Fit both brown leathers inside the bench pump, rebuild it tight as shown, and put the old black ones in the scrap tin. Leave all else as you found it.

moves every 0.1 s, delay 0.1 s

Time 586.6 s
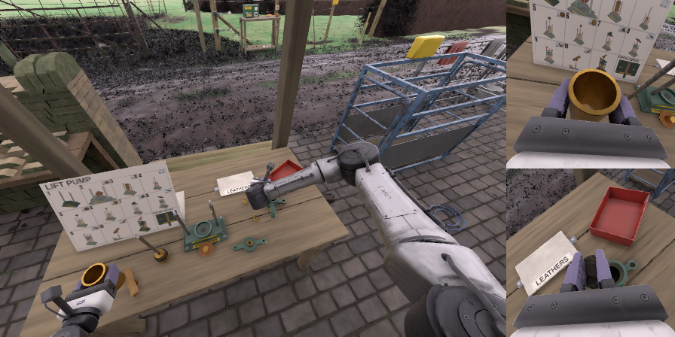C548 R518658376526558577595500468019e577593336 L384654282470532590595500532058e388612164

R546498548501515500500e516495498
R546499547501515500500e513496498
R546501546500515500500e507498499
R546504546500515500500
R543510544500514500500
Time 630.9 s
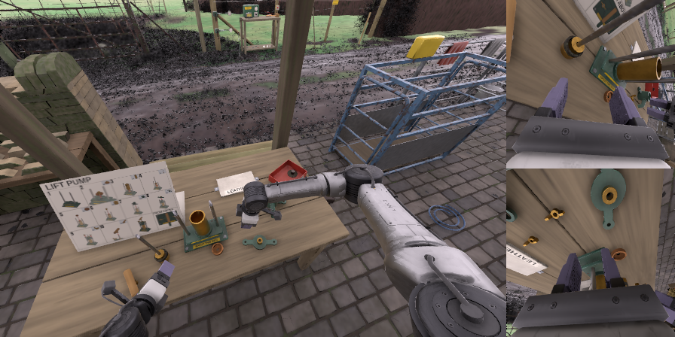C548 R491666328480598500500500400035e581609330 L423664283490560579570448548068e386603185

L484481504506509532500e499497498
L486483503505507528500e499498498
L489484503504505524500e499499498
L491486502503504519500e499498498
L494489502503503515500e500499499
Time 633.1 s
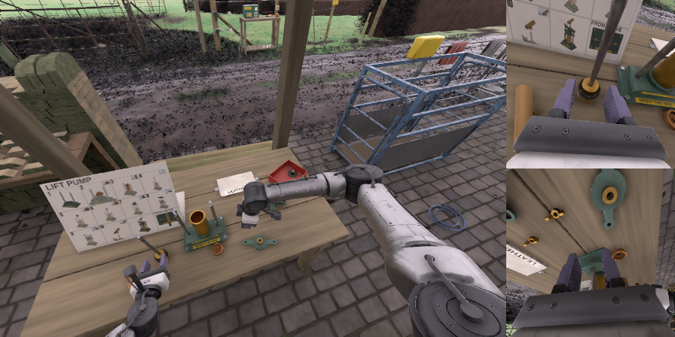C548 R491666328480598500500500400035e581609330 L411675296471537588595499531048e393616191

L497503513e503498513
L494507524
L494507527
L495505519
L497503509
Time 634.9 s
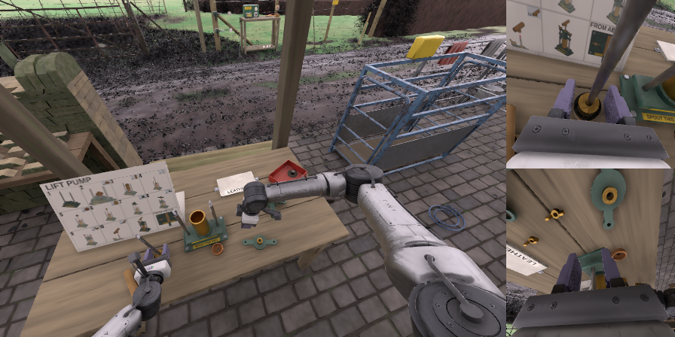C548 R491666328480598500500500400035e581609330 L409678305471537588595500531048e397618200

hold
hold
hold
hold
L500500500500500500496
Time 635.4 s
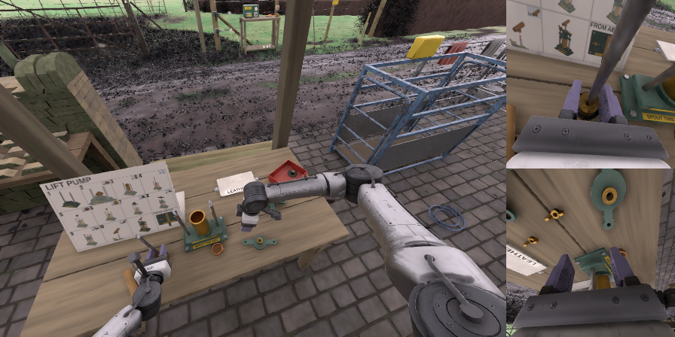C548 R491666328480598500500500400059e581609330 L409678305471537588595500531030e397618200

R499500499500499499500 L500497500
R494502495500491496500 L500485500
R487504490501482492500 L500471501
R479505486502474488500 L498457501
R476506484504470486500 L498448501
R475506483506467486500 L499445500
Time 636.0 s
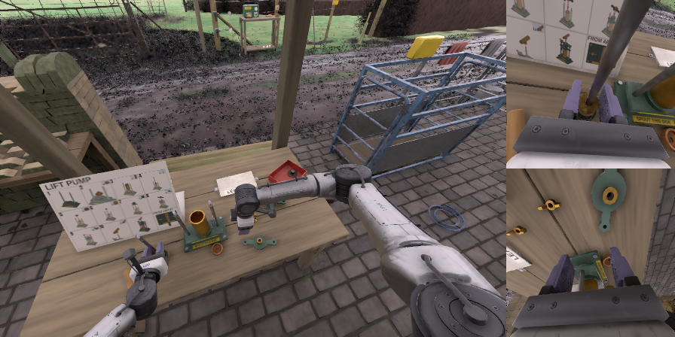C548 R486668324491600498523500403059e571610331 L409668305471537588595500531030e393611199

R475506483507466486500 L500445500e486461497
R475506484509467487500 L500445501e488460498
R474506485510467489500 L499445501e490460498
R473506486512467490500e453494493 L500446501
R473505486513467491500 L498448498
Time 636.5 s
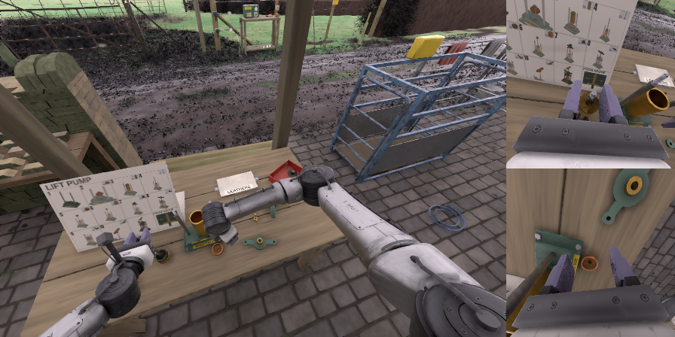C548 R473671316512598513574500433059e545611330 L408639305471537588595500531030e386591197

R472505486514467493500 L489461487
R471505486514467495500 L479480473
R470505484515466497500 L473506463
R469505484515466499500 L471524461
R469505486515467501500 L470536462
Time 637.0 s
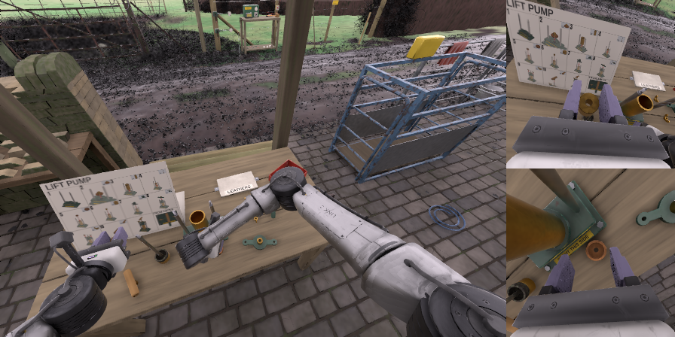C548 R457674307503588547600500494059e521607323 L400626294471538588595500531030e381582181

R468504486515467503500 L470538466
R467504485515467504500e478492489 L469537474
R466504485514467506500 L470533483
R465503488514467508500 L477521496
R465502491512466509500 L487510506
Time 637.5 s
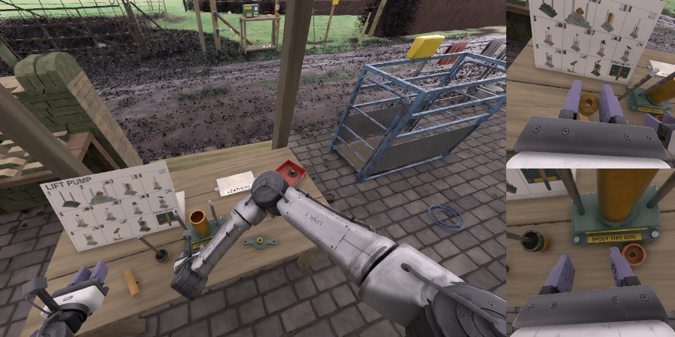C548 R441676301469574560589500546059e512605319 L385643281472537588595500531030e381591168

R464502497511466511500 L496502508
R464503503509467512500
R466504504507469513500
R470504504506471512500
R479503504504479509500e505506501
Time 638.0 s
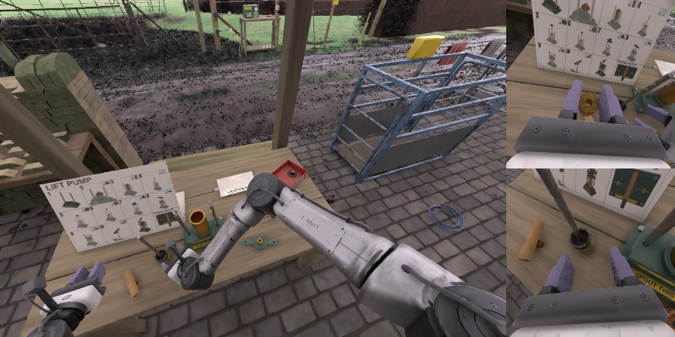C548 R422678299425552541548500588059e510604318 L382646282471537588595500531030e382593169

R489502503501487506500e503504501
R495501501500494503500e503503501
Re502502501
hold
hold
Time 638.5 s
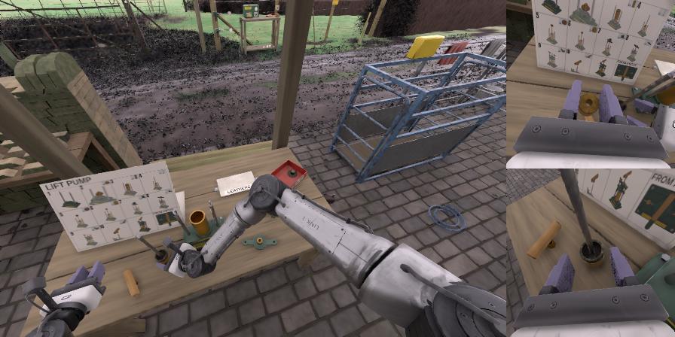C548 R416679300413544524527499596059e512606318 L382645282471537588595500531030e382593169

hold
hold
R487503504
R475507508
R472507508
R480506506
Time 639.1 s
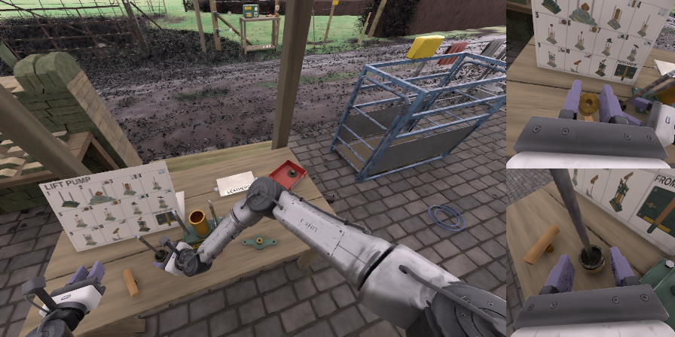C548 R411680302413544525527499596059e509607315 L382645282471537588595500531030e381593169

R490503503 L500500500
hold
hold
hold
R499500500500500500482
hold
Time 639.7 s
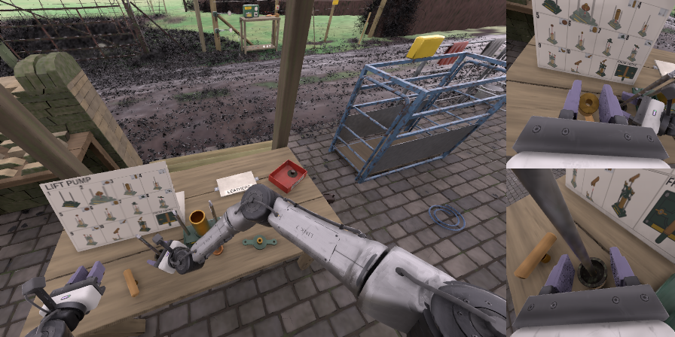C548 R406681303413544524527500596059e506609312 L382645282471537588595500531030e382593169

R500500500
hold
hold
hold
R500497500
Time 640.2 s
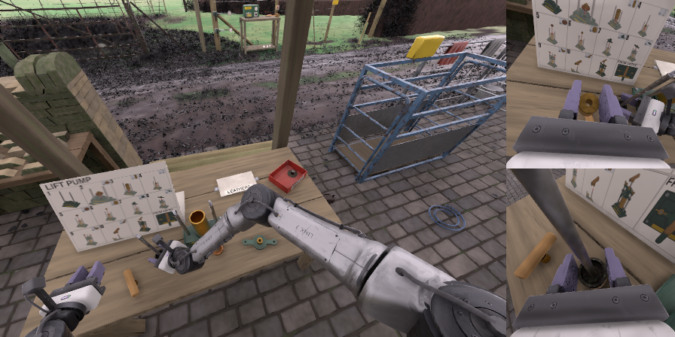C548 R406681303413544524527500596044e506609312 L382645282471537588595500531030e382593169

R500485500
R499471501
R499457502e499463514
R499449501e500456515
R499444501e501453514
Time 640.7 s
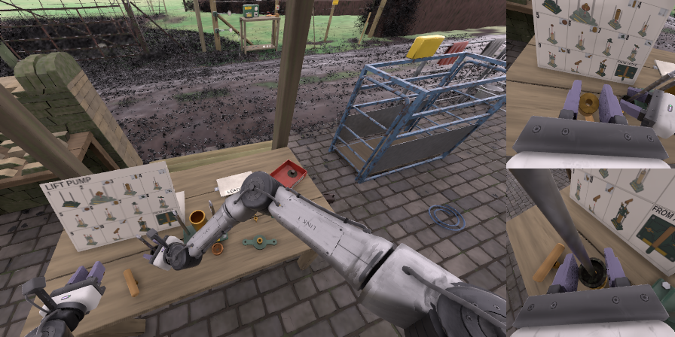C548 R406668303413543524527500596043e506601316 L382645282471537588595500531030e382593169

R500445500e503453512
R500444500e503453509
R499445500e503453506
R499445500e505453504
R502447503500501500500e506454502
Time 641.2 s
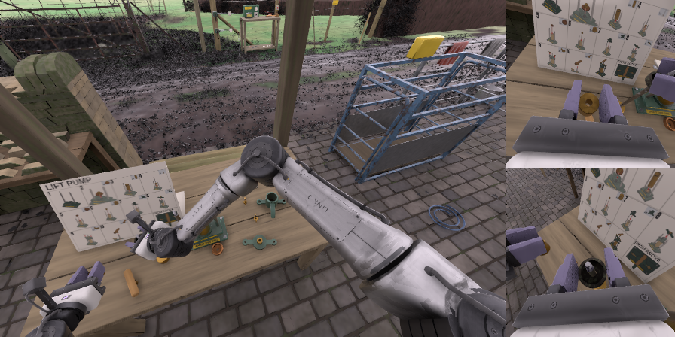C548 R406639303413544524527499596043e507577321 L382646282471537588595500531030e382593169

R513456518499509498500e511457503
R526468534498517496500e518462506
R536485546498521496500e524474510
R541499551498522496500e526490513
R543509553497522495500e532509519
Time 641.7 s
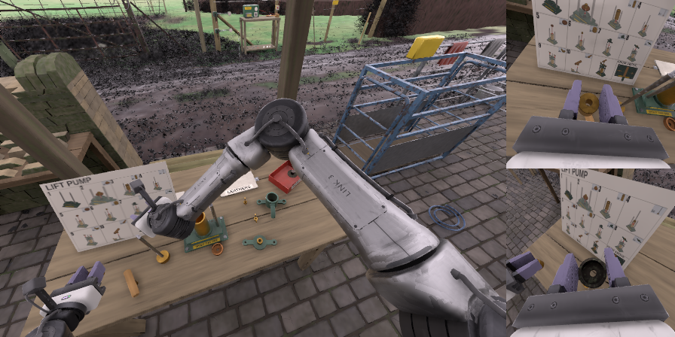C548 R417622317423548543549500587043e514556324 L382645282471537588595500531030e382593169

R543513552497522495500e531512518
R544515552497522496500
R543515551497522497500e529515514
R545516549496522497500e531518514
R547516547495522497500
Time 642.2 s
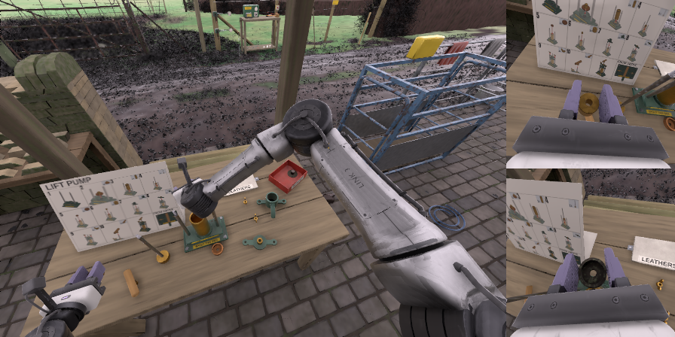C548 R440629344449556565579500562043e530561332 L382645282471537588595500531030e382593169

R549516545495522497500
R550516543496522497500
R552516540496522498500
R553516538495522498500e530514506
R554516536495522499500e533517506
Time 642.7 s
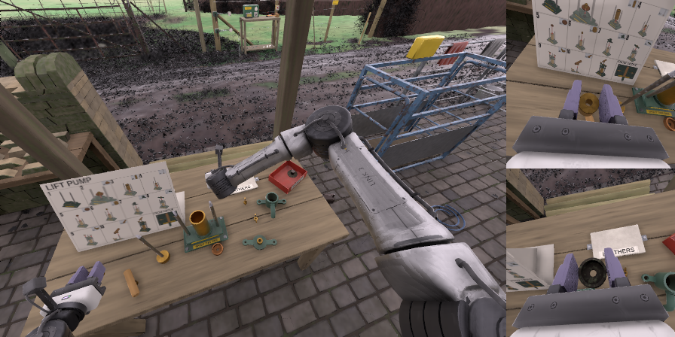C548 R466638367479564574596500527043e545567337 L382646282471537588595500531030e382593169

R556516533495521499500e531513503
R557515531495522500500
R558517529495522500500
R560514527495522500500
R560516525495521500500
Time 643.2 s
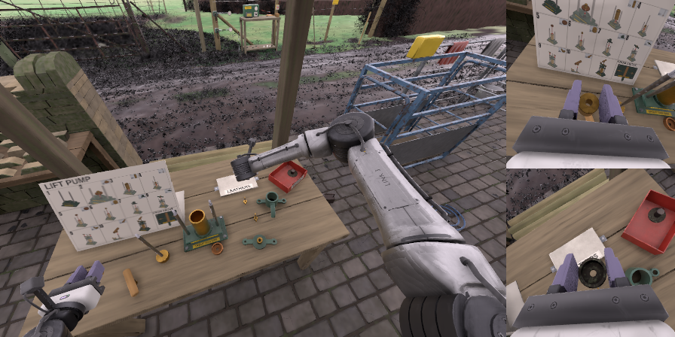C548 R496645383509571570599500487043e561572339 L382644282471537588595500531030e381592169

R560516523495522501500e527505498
R559518522495522502500e522505498
R557521522495522502500
R556525521495521502500
R551529518496520503500
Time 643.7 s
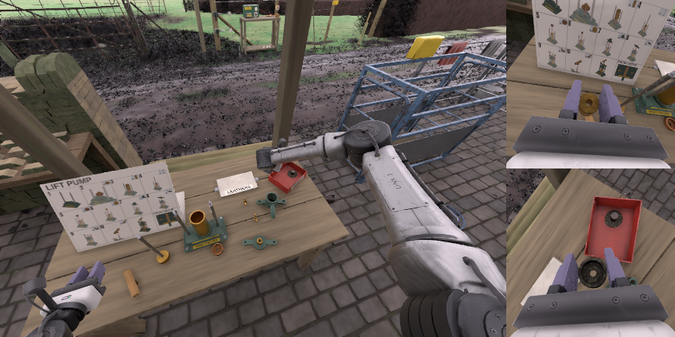C548 R530658396533578553585500447043e576579338 L382646282471537588595500531030e382593169

R542531515497519503500
R526527509498514502500
R511519504499508501500
R502510501
R500503500500501500500
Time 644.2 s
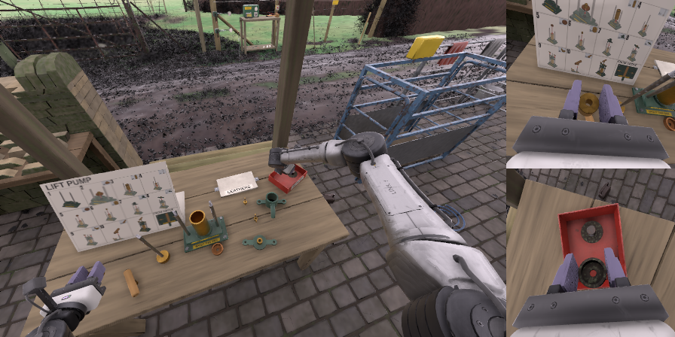C548 R543669401541581542572500430043e576586337 L382646282471537588595500531030e382593169

hold
hold
hold
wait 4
R499512500
R500524500
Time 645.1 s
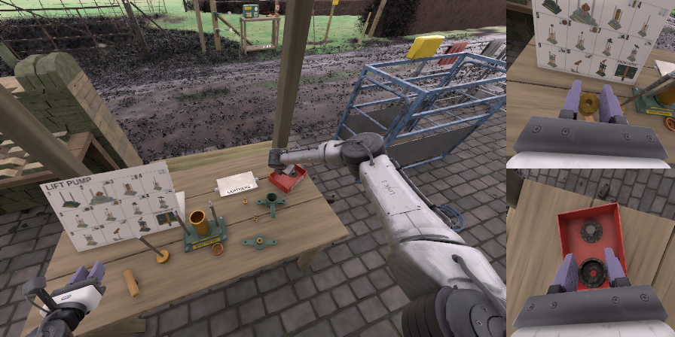C548 R543669400541581542571500430043e576586337 L382646282471537588595500531030e382593169

R500532499e486516499
R500531500
R500524500
R500516500
hold
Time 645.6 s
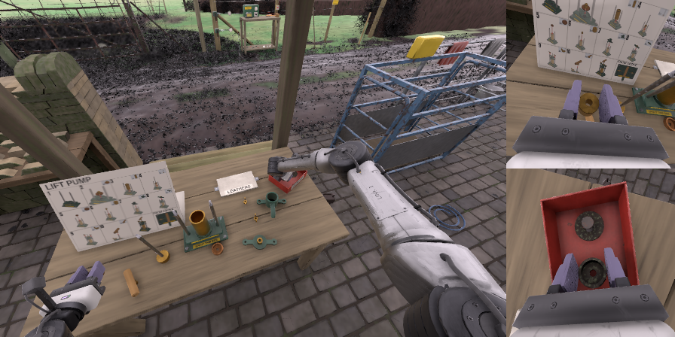C548 R543683400541581542571500430043e569594337 L382645282471537588595500531030e382593169

R500503500
hold
hold
R500499500500500500517
hold
hold
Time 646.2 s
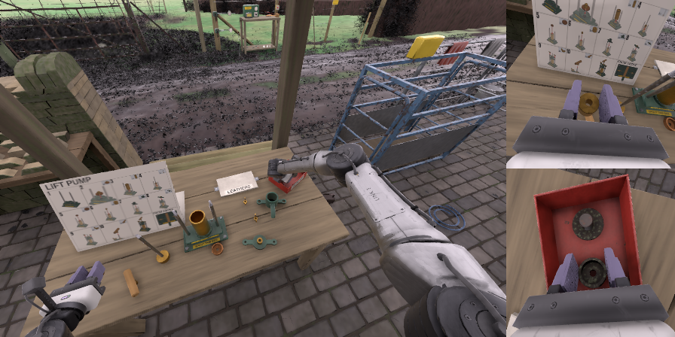C548 R543684400541581542571500430043e569595336 L382645282471537588595500531030e382593169

hold
hold
hold
R500498500
R500487500
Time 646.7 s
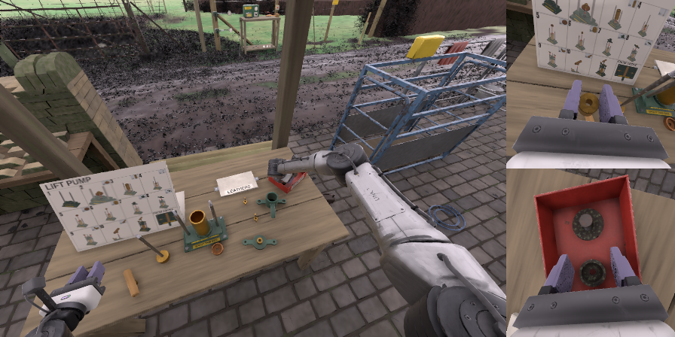C548 R543684400541581542571500430060e569595336 L382645282471537588595500531030e382593169

R500475500
R500464501
R498460499500499500500
R487462485502494498500e515473501
R475469469504488497500
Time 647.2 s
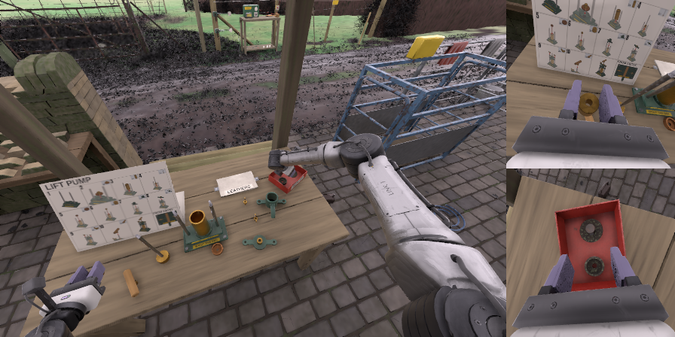C548 R542669400540581543572500431060e575587337 L382645282471537588595500531030e382593169

R465480455505485496500
R461490449505484496500
R458496447506483496500e484496503
R458500447506483496500e477502503
R458502446506484496500e477512502
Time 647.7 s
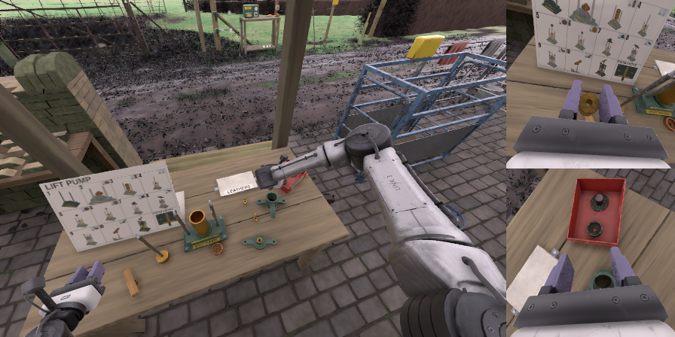C548 R521660373530572562590500457060e574580338 L382645282471537588595500531030e382592169

R457503445506484497500e473516501
R457505446506483498500e465516500
R457505447507483499500e459512499
R457507447507484499500e452515496
R457506446507484499500e450516493
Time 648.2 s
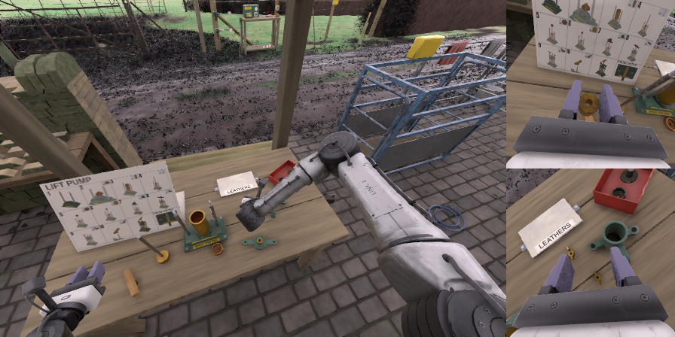C548 R499663345512563577599500485060e555588338 L382645282471537588595500531030e382593169

R456507446507484499500e447517489
R456508447507483500500e446517485
R456511448507483500500
R456513450507484501500
R456517454506484501500
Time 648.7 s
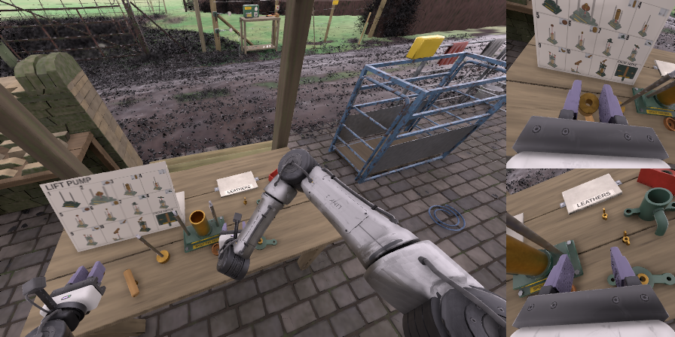C548 R478667320490553584599500512060e532595332 L382645282471537588595500531030e382593169

R458520461506485501500
R470519477505489501500
R484516491503493501500
R495509501
hold
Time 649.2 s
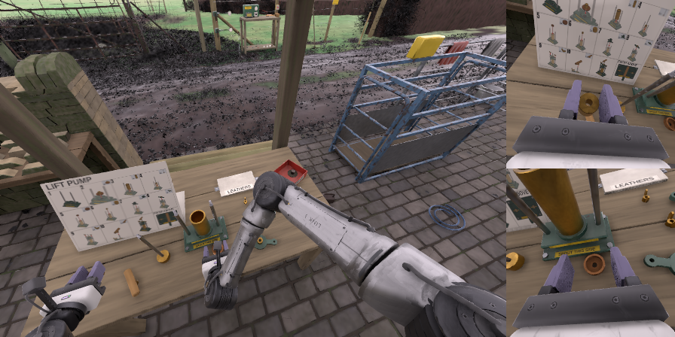C548 R463676307473546585595500531060e514605320 L382645282471537588595500531030e382593169

R500500501
hold
R500502501
R498513508e499503498
R496524514e500510496
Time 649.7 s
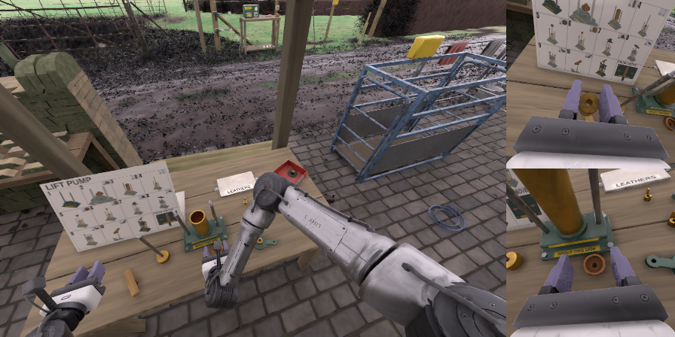C548 R462677307472546584595500531060e514606320 L382645282471537588595500531030e382593169

R495525514e505516496
R496520510e510519497
R498511506e509512499
hold
hold
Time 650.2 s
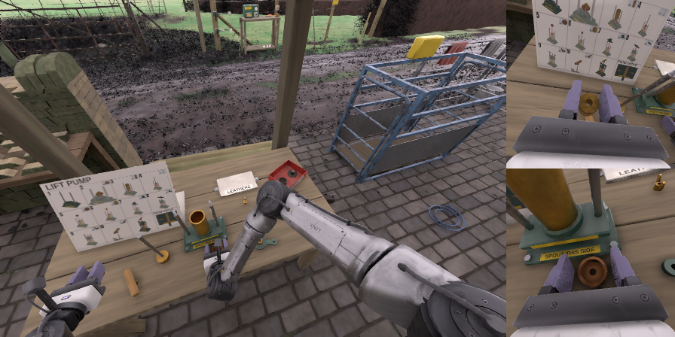C548 R461687313472546584595500531060e517613318 L382646282471537588595500531030e382593169

R500500500
R500500500500500500481
hold
R500500500
hold
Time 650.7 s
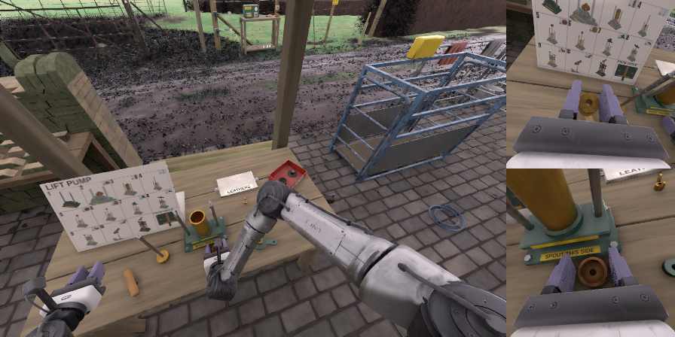C548 R461687313472546584595500531050e517613318 L382646282471537588595500531030e382593169

hold
hold
R500498500
R500490500500500500497
R499478500500499500500
R494464498500492500500
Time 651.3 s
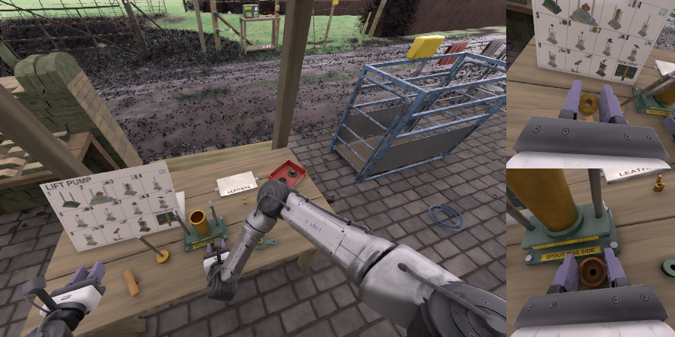C548 R461685313472546584595500531043e517612319 L382646282471537588595500531030e382593169

R487453496500484500500
R479447491500477500500e507460518
R472444487500475500500e508460516
R466444483500474500500
R462444482500474500500
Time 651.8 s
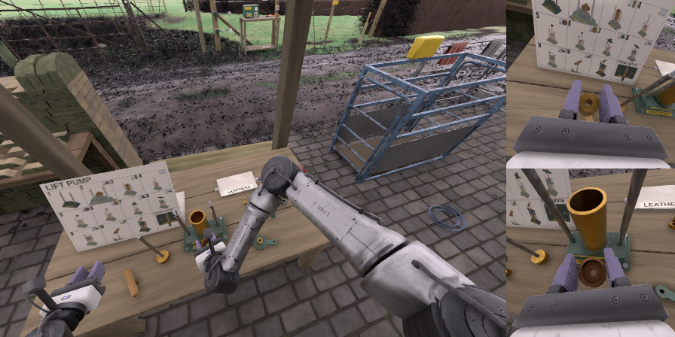C548 R453662309449546573582500557043e520594327 L382645282471537588595500531030e382593169

R460447482500474500500
R458449483500474500500
R456455486500474500500e495457497
R455462490500476501500
R462475495499482501500
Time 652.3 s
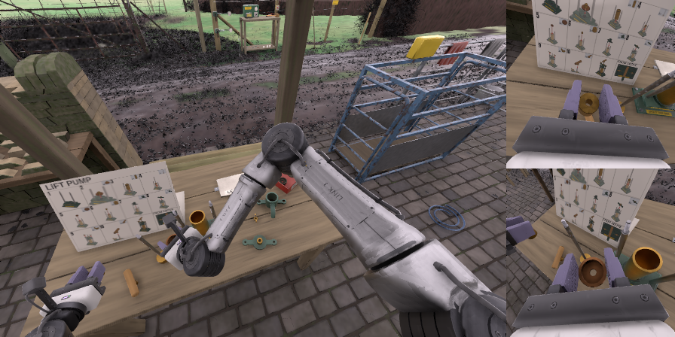C548 R432635300422546542547499588043e519571328 L382646282471537588595500531030e382593169

R472487499499488500500
R483496501500493500500
R490499502500496500500
R496501501500498500500
hold
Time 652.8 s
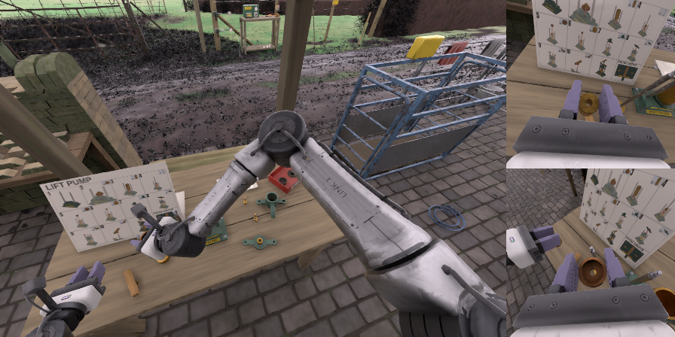C548 R418628299415546524527500596043e516564327 L382646282471537588595500531030e382593169

hold
hold
R487501504
R474501508
R471501508
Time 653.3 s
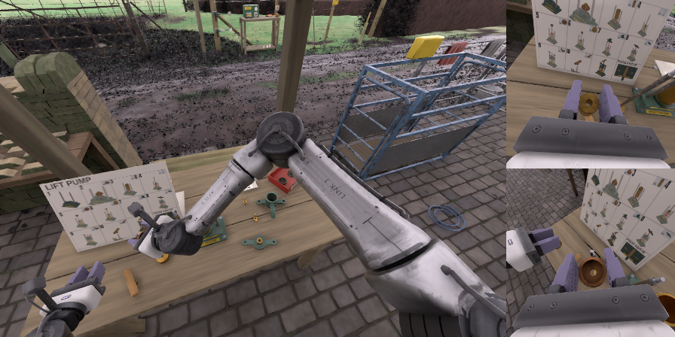C548 R415628300415546524527500596043e515565326 L382646282471537588595499531030e381593169

R477500506
R486501505
R492501503
R496505502
R499509500
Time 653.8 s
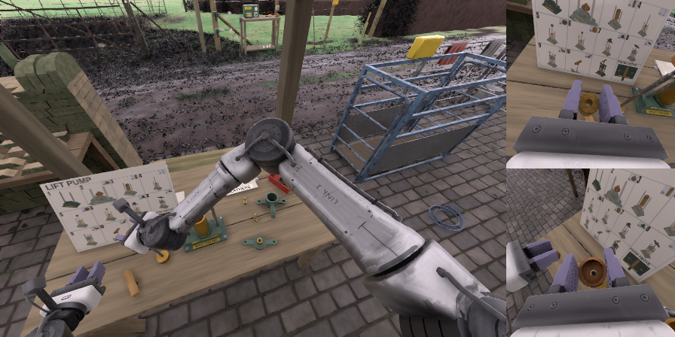C548 R406629303415546524527500596043e509566322 L382646282471537588595500531030e382593169

R500512499
R500512500
R500511500
R500509500
R500505500
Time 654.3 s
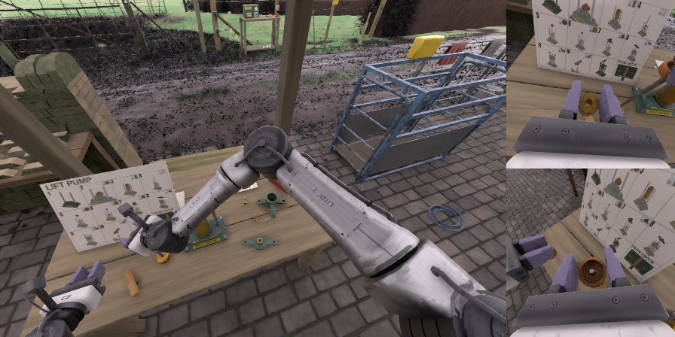C548 R406634303415546524527500596043e509571322 L382646282471537588595500531030e382593169

hold
hold
R500517500
R500536500
R501551499
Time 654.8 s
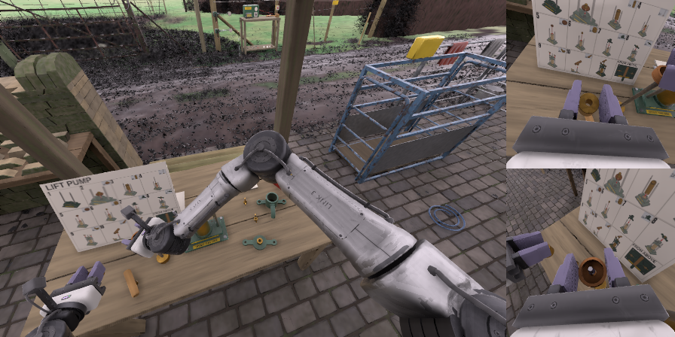C548 R406640303415546524527500596043e508574322 L382646282471537588595500531030e382593169

R500553499
R500556500e498545490
R500556501e497544487
R501555500
R501550499
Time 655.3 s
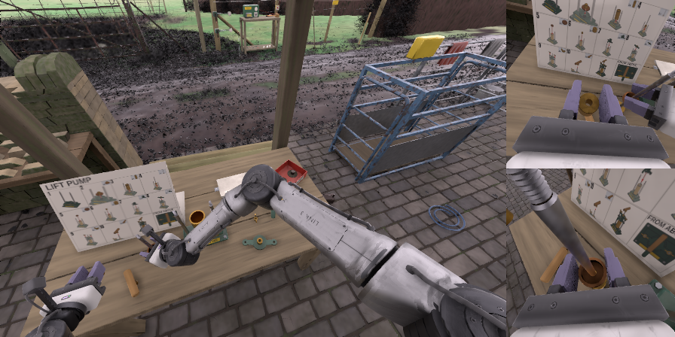C548 R406671303415546524527500596043e507601316 L382645282471537588595500531030e382593169

R501536500
R500522500
R500509501
hold
hold
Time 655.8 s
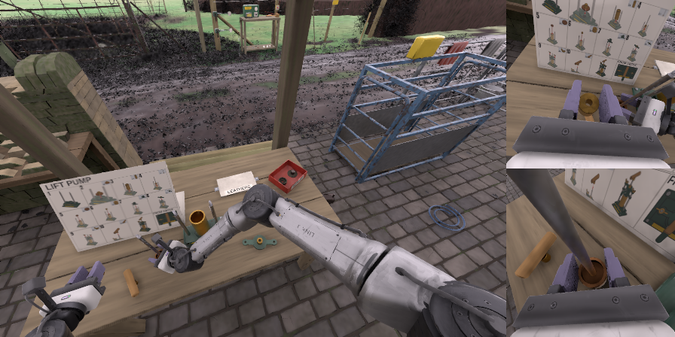C548 R406681303414546524527500596043e507610312 L382645282471537588595500531030e382593169

R500501500500500500514
hold
hold
hold
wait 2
R510496498 L507494501500502500500
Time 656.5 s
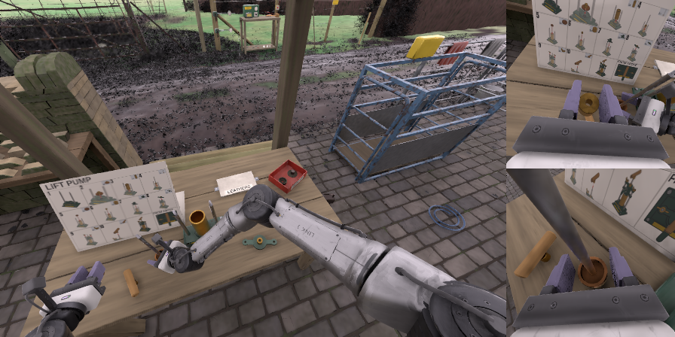C548 R406682303414546524527500596057e507611312 L382645282471537588595500531030e382593169

R529491492 L521486501500504500500
R545482489 L536476502500506500500
R551472487e530475530 L547469504500508500500
R544459492 L549466509500509500500
R530447501500500500500 L546468515500508500500
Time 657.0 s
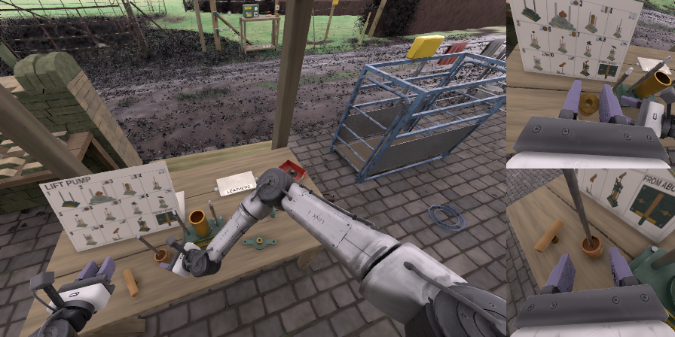C548 R424673298415546524527500596057e517604322 L397635283480537591598500522030e381587170

R522441515500501500500 L536474519500507500500e500482525
R521443529500502500500 L522484519500505500500e501485523
R519447538500503500500 L510492516500503500500e501492516
R513448541500503500500 L503497511500502500500e501499509
R502447539 L500499506e501499506
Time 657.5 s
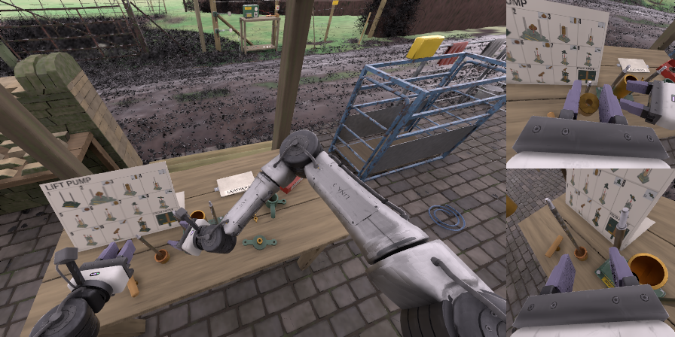C548 R436644310415546527530500595057e532582334 L411626292488538592599500513030e381580180

R488445535500500500500
R482447535500499500500 L499499501
R487452538500497500500
R496463535500497500500
R501476526500498500500
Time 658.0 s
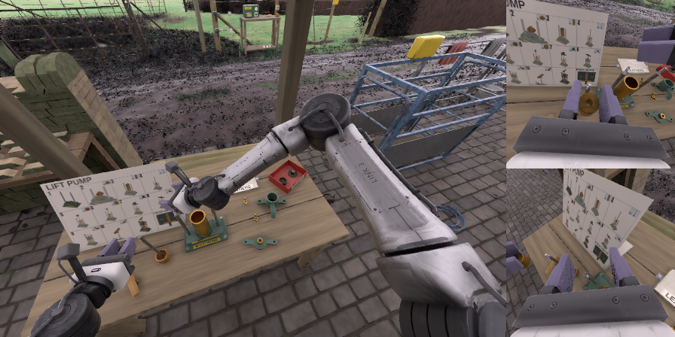C548 R432618329415546525528500596057e540559335 L411625293489538592599500512030e381579182

R501489514
R500496505
hold
hold
hold
hold
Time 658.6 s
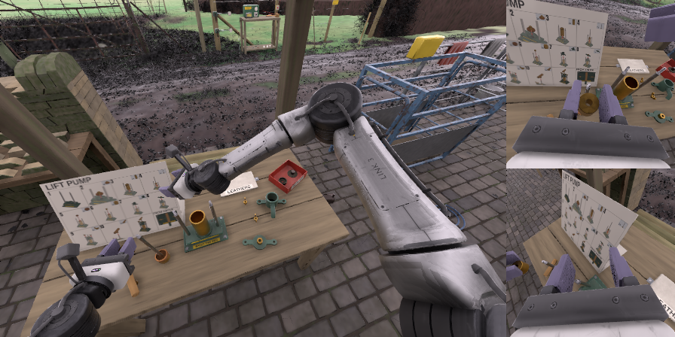C548 R432613334415546524527500596057e542553334 L411625293489538592599500512030e381579182

L499500513
L497501525
L498501529
L498500523
L498500514
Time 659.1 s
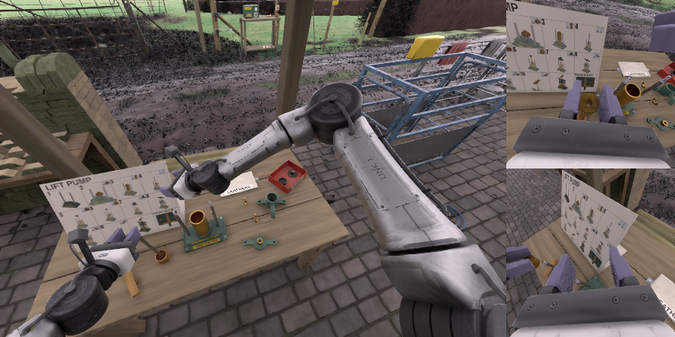C548 R432613334415546524527500596057e542553334 L410626303489538592599500512030e383580191

L498500508
L500505504
R500500500 L500509501
L500512499
L500511499
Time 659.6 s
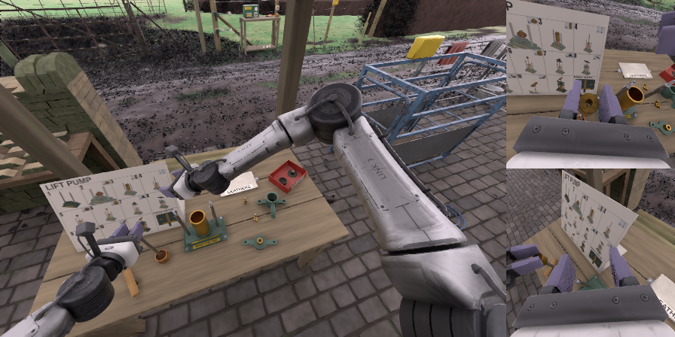C548 R432614334415546524527500596057e542553334 L410628305489538592599500512030e384581193

L500511500
L500509501
hold
hold
hold
